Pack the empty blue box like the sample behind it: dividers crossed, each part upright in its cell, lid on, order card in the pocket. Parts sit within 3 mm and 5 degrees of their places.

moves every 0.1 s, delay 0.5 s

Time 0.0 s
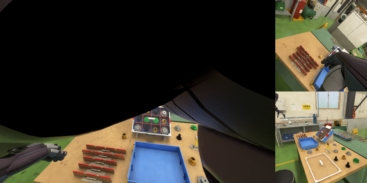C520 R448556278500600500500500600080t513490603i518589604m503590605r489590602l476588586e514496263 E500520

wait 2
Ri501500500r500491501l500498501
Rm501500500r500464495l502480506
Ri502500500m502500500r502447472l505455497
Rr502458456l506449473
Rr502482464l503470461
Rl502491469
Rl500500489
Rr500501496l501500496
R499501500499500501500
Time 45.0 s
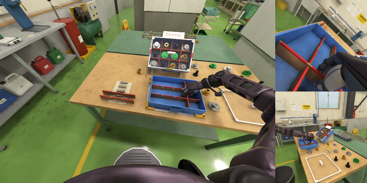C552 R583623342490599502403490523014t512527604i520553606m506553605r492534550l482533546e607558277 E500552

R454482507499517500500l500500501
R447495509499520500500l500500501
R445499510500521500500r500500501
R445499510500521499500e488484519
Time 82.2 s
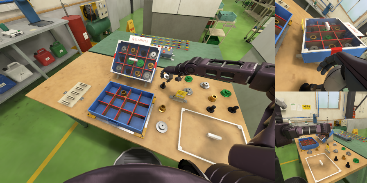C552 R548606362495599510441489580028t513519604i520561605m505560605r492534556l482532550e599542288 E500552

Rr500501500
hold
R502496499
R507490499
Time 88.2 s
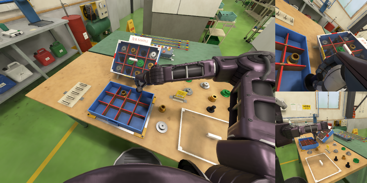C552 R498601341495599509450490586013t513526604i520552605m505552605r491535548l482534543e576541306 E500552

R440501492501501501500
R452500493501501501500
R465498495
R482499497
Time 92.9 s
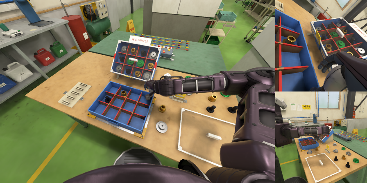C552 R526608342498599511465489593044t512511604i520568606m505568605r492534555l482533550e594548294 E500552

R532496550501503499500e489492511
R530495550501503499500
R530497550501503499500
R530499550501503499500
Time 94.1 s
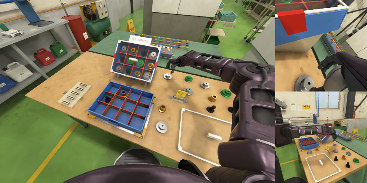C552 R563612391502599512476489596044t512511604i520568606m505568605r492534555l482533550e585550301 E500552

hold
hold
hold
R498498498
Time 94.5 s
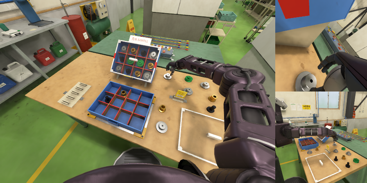C552 R563616392502599512476489596044t512511604i520568606m505568605r492534555l482533550e583554302 E500552

hold
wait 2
R498507499
R498514499t500506501i500495500m500495500
R498519499
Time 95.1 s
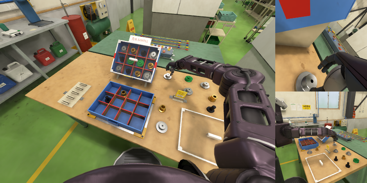C552 R563616391502599512476489596044t512511604i520568606m505568605r492534555l482533550e584554302 E500552

R498517499t500505500i500494500m500495500
R499511499t500506500i500493500m500495500
R499503499i500493500m500495500
Rt500501499i500498499m500499499
Rt501510497i499495498m500496498r500500499
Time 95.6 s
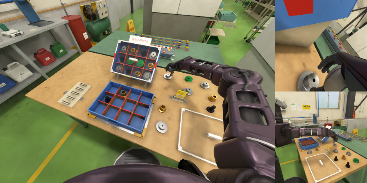C552 R563619391502599512476489596039t513514605i520565606m505565605r492534555l482533550e583557303 E500552

Rt502518495i499491497m500492497r500500497l500500498
Rt502523493i498488497m499489496l501500498
Rt502522494m499489497
Rr500500498l501501498
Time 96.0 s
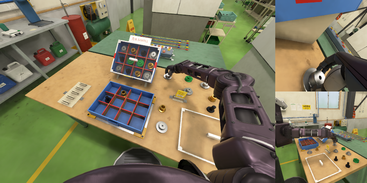C552 R563623392502599512476488596031t512517605i520560606m505562606r492534555l482533550e582558303 E500552

Rr500500498
Rr500500498l500500498
hold
Rr500500498l500500498
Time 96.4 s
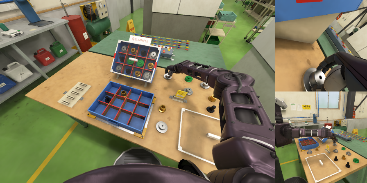C552 R563623391502599512476489596029t512519604i520559605m505561605r492534553l482533548e582558303 E500552

R500498499
Re499495501
Ri499488497r500501498l500501499
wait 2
R495489494
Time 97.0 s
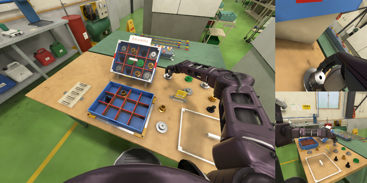C552 R563623391502599512476489596029t513519604i520560605m504561605r492534549l482534544e582558303 E500552

R490481486500499500500
R481475473500498500500r500501499
R472476460500497500500
R466479452500496500500
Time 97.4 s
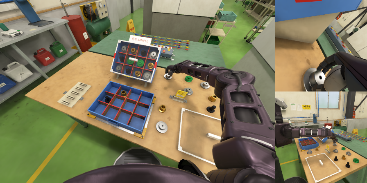C552 R563623391502599512476489597029t512519604i520559605m504561605r492535547l482535543e581557303 E500552

R464483450500496500500
R464485450500496500500
R463485450500496500500
R461485452500496500500
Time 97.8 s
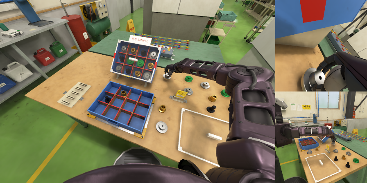C552 R556616382502599512474489596029t513518604i520559605m504560605r492535547l482535543e588548299 E500552

R457485455499496500500
R452484461499496500500
R448484467499495500500e482493516
R444484475500495500500e472491523
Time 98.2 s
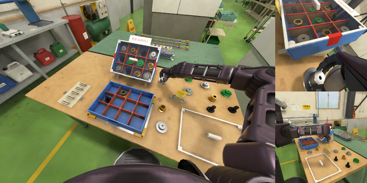C552 R541609361502599513468488594029t513518604i520559605m504560605r492536547l482535543e596546292 E500552

R442484482500495500500e463489527
R440484490500496500500
R440484497499496500500
R440485504500496500500
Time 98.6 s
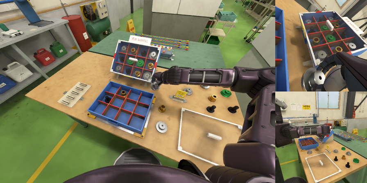C552 R522604347501599513463489592029t513518604i520559605m504560605r492536547l482535543e593544295 E500552

R441485509500496500500e449492520
R441486511500496500500e448491516
R440486512500496501500t501522493m501490496e445494513
R441490512501496501500e447497509
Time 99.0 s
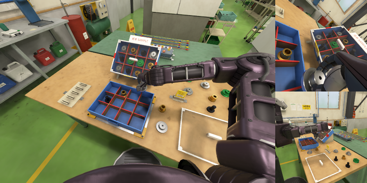C552 R502599344500599512459489590029t513518604i520559605m504560605r492536547l482535543e577541306 E500552

R445497512501496500500
R456510510501497500500
R470522506
R485528503501499501500
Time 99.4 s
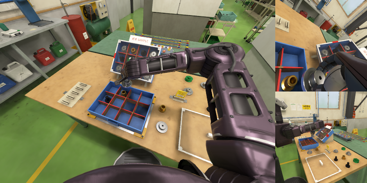C552 R476594349499599512453490588029t512518604i520559605m505560605r492536547l482535543e556538313 E500552

R495526501
R500515500
R500505499500500500500
R500499499
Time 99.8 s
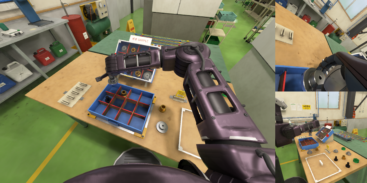C552 R460599352499599512450489586029t512518604i520559605m506561605r492536547l482535543e539542315 E500552

hold
hold
hold
hold
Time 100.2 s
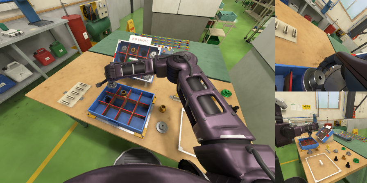C552 R459605353499599512450489586029t512518604i520559605m506561605r492536547l482535543e537547315 E500552

R501499499
hold
Rt503522494
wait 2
R498508498
R497518498e494509500
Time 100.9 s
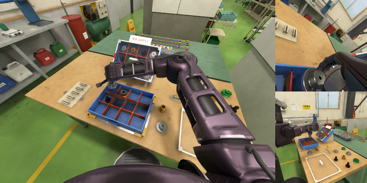C552 R460605353499599512450489586029t512518604i520559605m506561605r492536547l482535543e538548315 E500552

R498528498
R499530498
R500526498
R500519499t502517496i498491498m499493498
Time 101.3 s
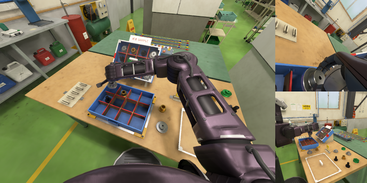C552 R460605353499599512450489586029t513518604i520559605m506560605r492536547l482535543e537548315 E500552

R499512499t501506499i499497499m500497499
R499508499t500499500i500501500m500501500
R500504499t500497500i501503500m501503500
R500501498t500496500i500505500m500505500
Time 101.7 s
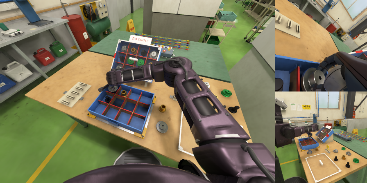C552 R459616353499599512450489586029t513518604i520559605m506560605r492536547l482535543e536555315 E500552

Ri500504500m500504500
Rm500501500r500500501l500500501
Rr500499503
Rr500498506l500498504
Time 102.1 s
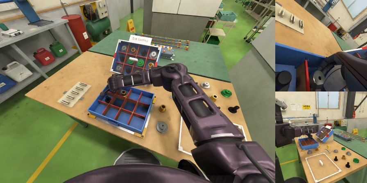C552 R459621353499599512450489586032t513516605i520560605m506562605r492536547l482535543e535558314 E500552

R500498499t500501500l500499503
R500489499
R500477500r500500503l500500501e501483502
R501462500l501499503e505473502
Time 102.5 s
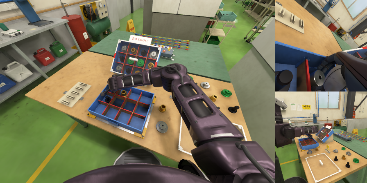C552 R459621353499599512450489586039t513513605i520565605m506565605r492535549l482535544e535558314 E500552

R504451499m499500500
R516450499
R530459498t499497500i500503500m500503500e531470499
R545475500e545477496
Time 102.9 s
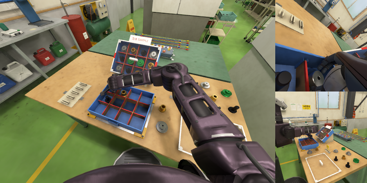C552 R459615353499599512450489586038t513514605i520565605m506565605r492534554l482533547e535555315 E500552

R553490500
R558501500t500499500
R558504499
R557506499500501499500e551500484
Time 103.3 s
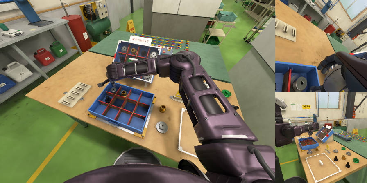C552 R467599353499599513450488586041t513512605i520566605m505566605r492534555l482532550e543544315 E500552

R557506499e548499481
R557506499e548500477
R557505500e546501474
R557505500e543502472
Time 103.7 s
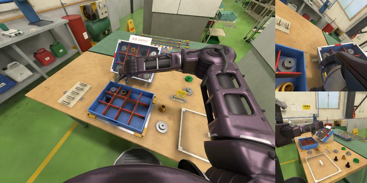C552 R487598353498599513450488586044t512511605i520567605m506568605r492534555l482532550e564541311 E500552

R556505500e540502470
R557506499e539502467
R557506499500501500500e535501466
R557505500e530500467
